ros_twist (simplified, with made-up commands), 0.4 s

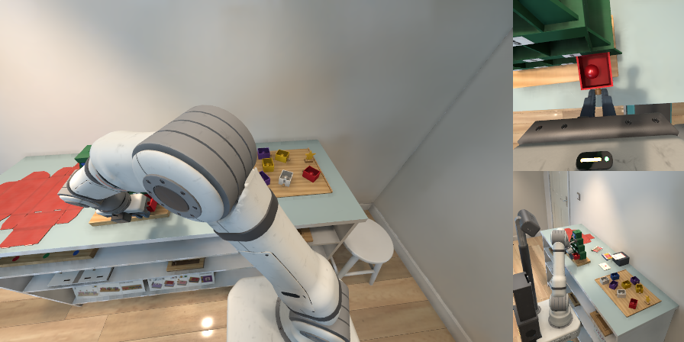R 352 490 83, 30 1 -95, 2 -100 0, 11. Base. Camera 5 142 584, 72 -7 -69, -9 -100 0

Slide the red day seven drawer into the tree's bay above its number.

twist: {linear: {x: 0.088, y: 0.004, z: -0.001}, angular: {x: 0.00, y: 0.00, z: 0.00}}
gripper: {position: 0.000}
cmd_vel: {linear: {x: 0.000, y: 0.000}, angular: {z: 0.000}}
